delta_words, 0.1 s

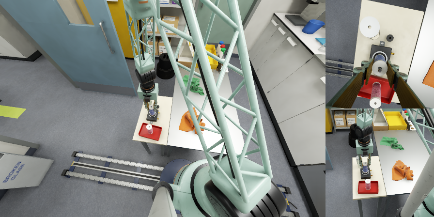R -90 735 454, 0 100 -1, 99 0 -11, 40. Camera 870, 0 85 52, 100 0 0

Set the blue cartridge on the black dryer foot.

R down 13 tipaway 0 close 39
